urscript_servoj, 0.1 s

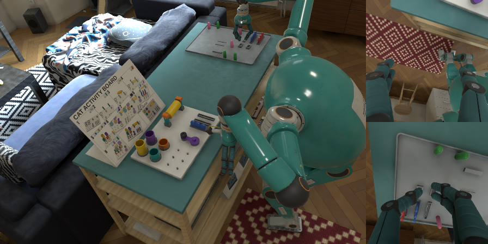R joints 99 129 -70 111 112 -85 6, 362 -518 898, 1 0 -100, 100 5 1, 17, tips 0 -18 145, 12 16 147, -12 16 147. L joints 136 132 -61 136 -48 114 -47, 241 378 1007, 0 0 -100, 0 -100 0, 126, tips 0 75 145, 12 -74 147, -12 -74 147. Torso joints 329. Base. Camera 75 1052 1923, 30 -62 -72, -94 -29 -14
servoj([1.7278, 2.2530, -1.2260, 1.9389, 1.9510, -1.4772, 0.0980]) # right
rq_move(221) # right
set_thumb([0.000, -0.018, 0.145]) # right
set_index([0.012, 0.016, 0.147]) # right
set_middle([-0.012, 0.016, 0.147]) # right
servoj([2.3675, 2.3005, -1.0658, 2.3660, -0.8313, 1.9925, -0.8123]) # left
rq_move(0) # left
set_thumb([0.000, 0.075, 0.145]) # left
set_index([0.012, -0.074, 0.147]) # left
set_middle([-0.012, -0.074, 0.147]) # left
set_torso([0.329])
set_base([0.000, 0.000, 0.0000])

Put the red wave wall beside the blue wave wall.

servoj([1.7072, 2.3507, -1.3010, 1.8593, 1.9791, -1.4566, 0.0138]) # right
rq_move(220) # right
set_middle([-0.012, 0.017, 0.147]) # right
servoj([2.3681, 2.2979, -1.0622, 2.3641, -0.8293, 1.9953, -0.8098]) # left
set_torso([0.328])
set_base([0.000, 0.000, 0.0001])
